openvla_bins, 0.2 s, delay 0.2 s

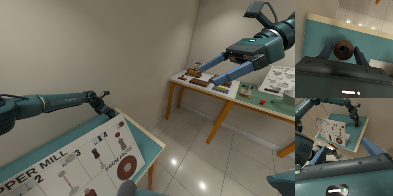R 183 -72 289, -79 45 42, 17 -50 85, 110. L -247 108 681, 30 55 78, 74 38 -56, 65. Base. Camera 578, 0 -83 -56

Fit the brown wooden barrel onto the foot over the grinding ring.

128 128 128 128 128 128 255 128 128 128 128 128 128 95 128 128 128
